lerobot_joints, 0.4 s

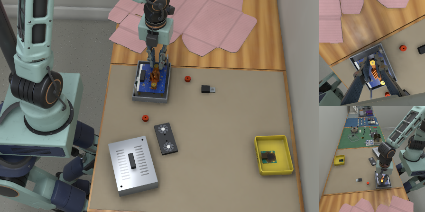R joints -69 15 -37 121 12 47 -52, 344 227 60, 0 0 -100, 97 -22 0, 17. Torso joints 237. Base. Camera 417 -712 1176, -4 56 -82, 100 6 -1
{"j1.pos": -68.8, "j2.pos": 14.6, "j3.pos": -36.6, "j4.pos": 121.3, "j5.pos": 11.6, "j6.pos": 47.3, "j7.pos": -52.0, "grip.pos": 12, "t1.pos": 237.2, "forward.pos": 0.0, "left.pos": 0.0, "turn_left.pos": 0.0}

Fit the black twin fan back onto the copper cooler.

{"j1.pos": -69.3, "j2.pos": 13.1, "j3.pos": -37.0, "j4.pos": 120.7, "j5.pos": 10.3, "j6.pos": 48.9, "j7.pos": -50.7, "grip.pos": 21, "t1.pos": 237.4, "forward.pos": -0.2, "left.pos": 0.0, "turn_left.pos": 0.0}
